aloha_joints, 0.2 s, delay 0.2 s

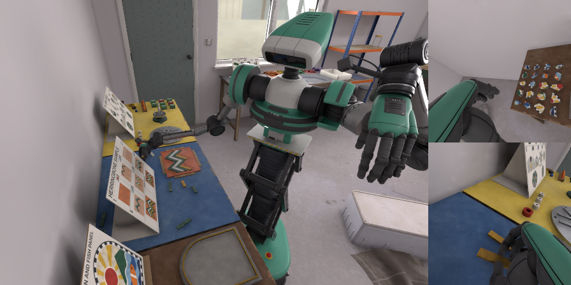R joints 1 23 33 74 -17 -62 92, 344 -676 27, 34 -13 -93, -36 -93 0, 4, tips 18 33 106, 18 59 108, 6 44 67, -10 41 59, -21 40 53. L joints 82 58 -33 106 66 -115 40, 446 317 564, 0 0 -100, -98 -19 0, 96, tips 15 12 123, 21 -106 124, 4 -106 125, -13 -107 122, -28 -104 102. Torso joints 384. Base. Camera 942 268 837, -69 -48 -55, -58 81 3
[1.437, 1.006, -0.569, 1.853, 1.150, -2.008, 0.699, 1.00, 0.015, 0.012, 0.123, 0.021, -0.106, 0.124, 0.004, -0.106, 0.125, -0.013, -0.107, 0.122, -0.028, -0.104, 0.102, 0.026, 0.393, 0.574, 1.297, -0.290, -1.078, 1.610, 0.04, 0.018, 0.033, 0.106, 0.018, 0.059, 0.108, 0.006, 0.044, 0.067, -0.010, 0.041, 0.059, -0.021, 0.040, 0.053, 0.384, 0.000, 0.000, 0.000]

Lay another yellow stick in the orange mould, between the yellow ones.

[1.436, 1.005, -0.570, 1.853, 1.149, -2.008, 0.699, 1.00, 0.015, 0.012, 0.123, 0.021, -0.106, 0.124, 0.004, -0.106, 0.125, -0.013, -0.107, 0.122, -0.028, -0.104, 0.102, -0.366, 0.231, 0.585, 1.797, -0.221, -1.090, 1.502, 0.00, 0.018, 0.036, 0.105, 0.019, 0.054, 0.105, 0.006, 0.044, 0.066, -0.010, 0.042, 0.058, -0.021, 0.041, 0.053, 0.384, 0.000, 0.000, 0.000]
